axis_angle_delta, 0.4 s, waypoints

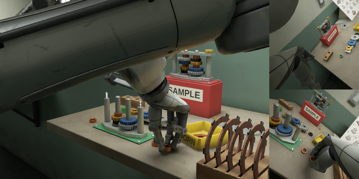R 556 10 21, 0 0 -100, 92 39 0, 15, tips 16 35 133, 25 67 135, 7 66 135, -11 45 61. L 501 480 189, 0 0 -100, -100 0 0, 104, tips 9 10 133, 25 -112 135, 6 -113 135, -11 -113 131. Camera 236 -559 303, 38 90 -23, 92 -39 -1

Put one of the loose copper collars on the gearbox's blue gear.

right position: -0.5 1.6 6.0; gripper: 0.0; thumb: 0.0 0.9 -0.3; index: 0.0 -0.5 -0.2; middle: 0.0 -0.4 -0.1; ring: 0.0 0.0 -0.1
left position: 0.0 0.0 0.0; rotation: 0.54 -0.83 -0.16 0.1
